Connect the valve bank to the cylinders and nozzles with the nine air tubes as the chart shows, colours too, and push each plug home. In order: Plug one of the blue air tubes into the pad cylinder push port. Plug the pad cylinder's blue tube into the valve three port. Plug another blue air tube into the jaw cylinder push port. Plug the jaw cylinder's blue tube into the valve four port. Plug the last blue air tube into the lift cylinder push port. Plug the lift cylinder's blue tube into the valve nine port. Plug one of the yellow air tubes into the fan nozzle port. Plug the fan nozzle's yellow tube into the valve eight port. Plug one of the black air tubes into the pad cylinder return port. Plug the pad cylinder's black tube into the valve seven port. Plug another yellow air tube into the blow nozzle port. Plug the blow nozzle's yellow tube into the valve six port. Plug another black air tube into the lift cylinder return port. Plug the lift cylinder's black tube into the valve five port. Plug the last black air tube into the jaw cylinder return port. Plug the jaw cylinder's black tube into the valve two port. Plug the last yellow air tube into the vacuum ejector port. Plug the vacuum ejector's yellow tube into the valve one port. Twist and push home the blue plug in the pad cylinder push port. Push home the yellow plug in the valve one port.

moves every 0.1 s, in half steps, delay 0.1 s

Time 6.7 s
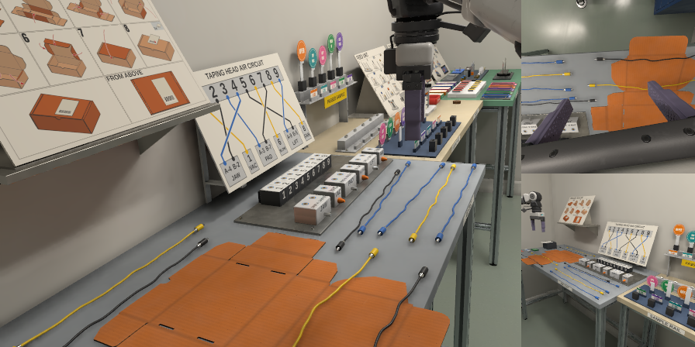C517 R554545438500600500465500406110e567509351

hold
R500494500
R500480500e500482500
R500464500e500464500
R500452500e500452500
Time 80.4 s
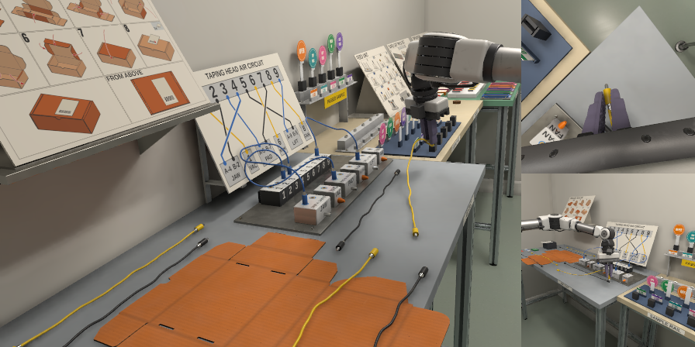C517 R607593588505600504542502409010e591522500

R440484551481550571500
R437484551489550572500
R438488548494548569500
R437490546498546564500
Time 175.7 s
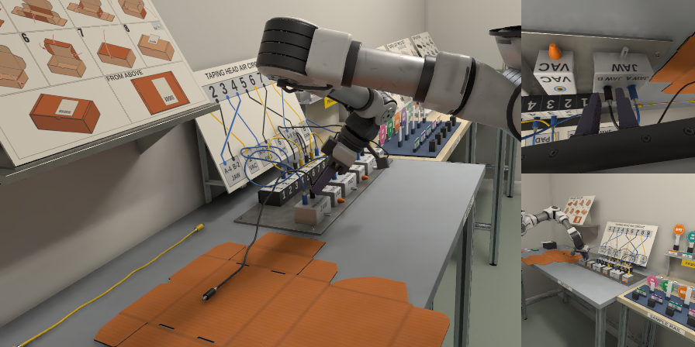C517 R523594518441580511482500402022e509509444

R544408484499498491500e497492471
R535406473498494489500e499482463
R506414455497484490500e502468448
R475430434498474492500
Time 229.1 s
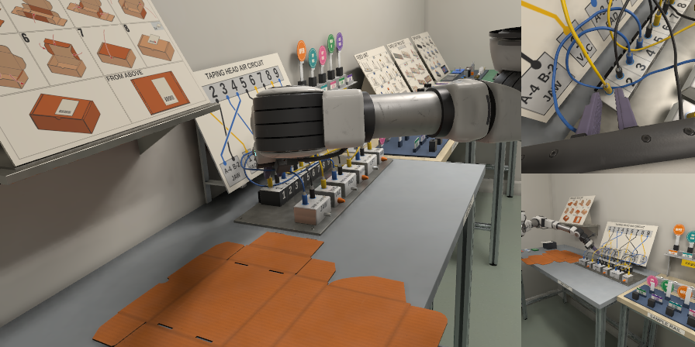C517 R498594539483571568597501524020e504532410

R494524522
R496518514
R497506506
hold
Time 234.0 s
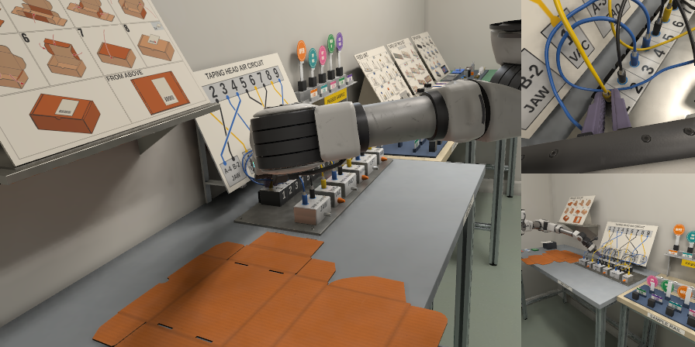C517 R497599542483570569597500525021e504538413

R501496495
R503486489
R506468475
R510446462497500499500
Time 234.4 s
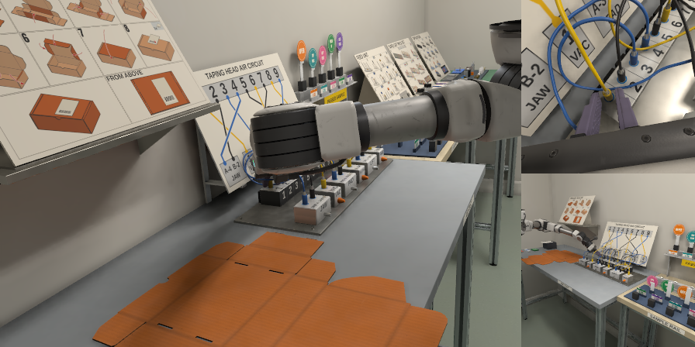C517 R497597541483570569597500525022e504536410

R515426447493500500500
R518408436490500499500e519408449
R520398431489500497500
R522394427486502496500
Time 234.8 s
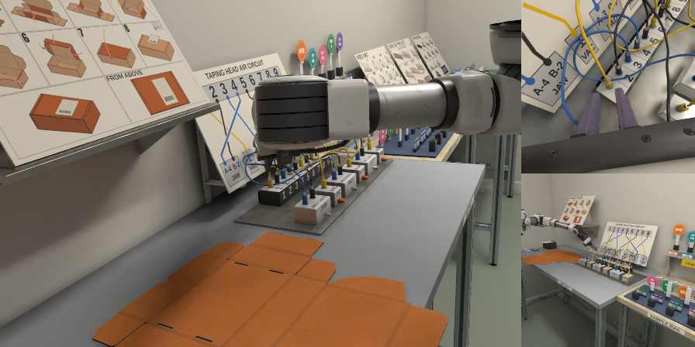C517 R500580529483573566597500525022e508519399

R525398420484502496500
R532406412483500494500
R538418403480500493500
R542432394475502494500e542482429
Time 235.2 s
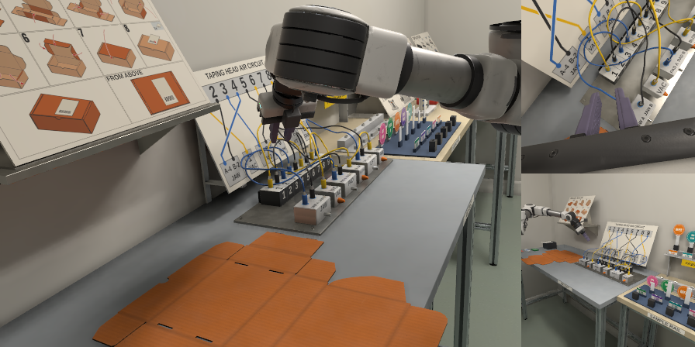C517 R506560512485580557597500526022e518504386

R545446386475502494540e543498431
R548462379475500494540e551496429
R549476378475500494540e560486432
R547488387475500494540
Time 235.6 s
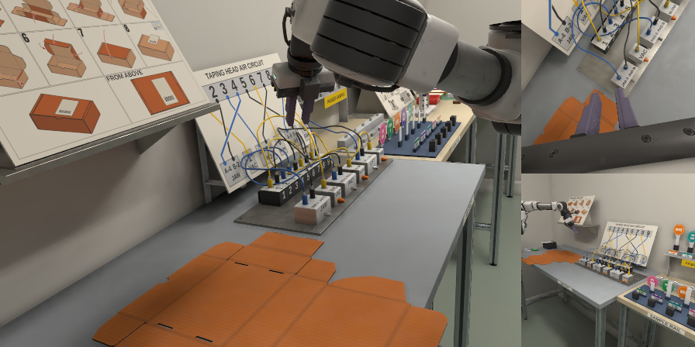C517 R515549489488589543597501525022e528502371

R538496403480500493540
R527500431485500495540
R517502458491500496540
R508502482495502499540
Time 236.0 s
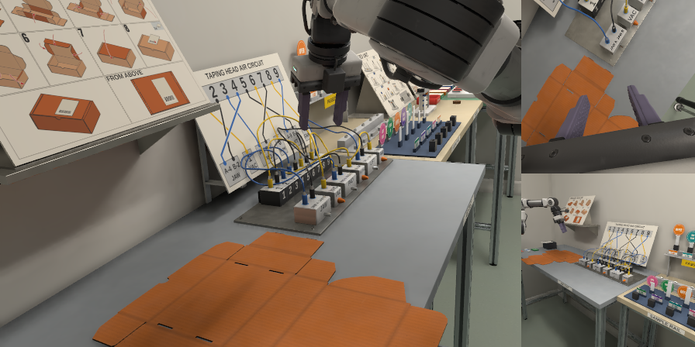C517 R522548470491594532597500525076e537502362

R501502495497500499534
R500500500499500498500
hold
hold
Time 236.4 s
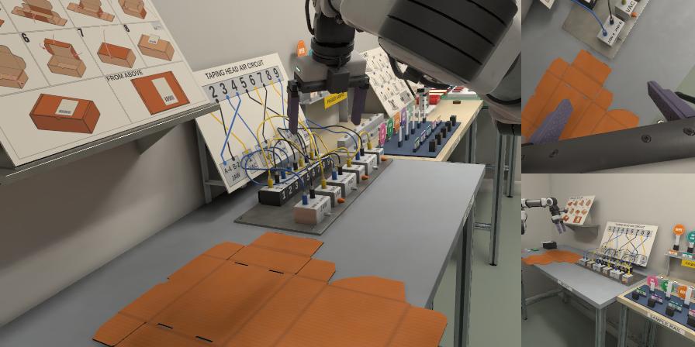C517 R523548470492595531597500525110e537502362

hold
hold
hold
hold
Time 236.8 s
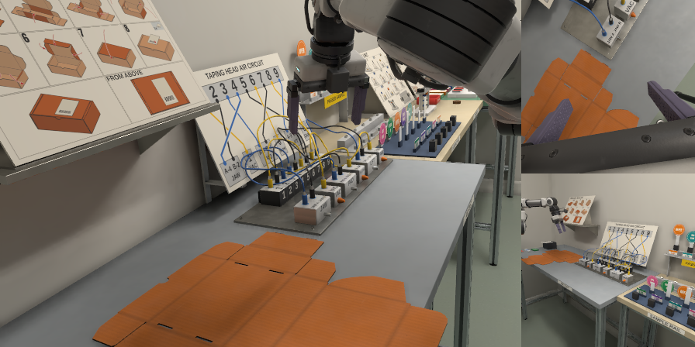C517 R523548470492595531597500525110e537502362

hold
hold
hold
hold
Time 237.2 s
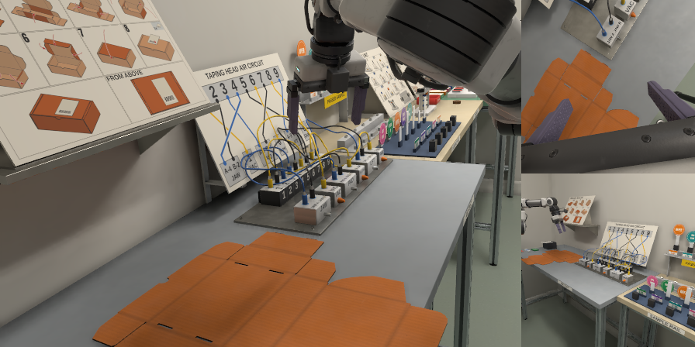C517 R523548470492595531597500525110e537502362

done
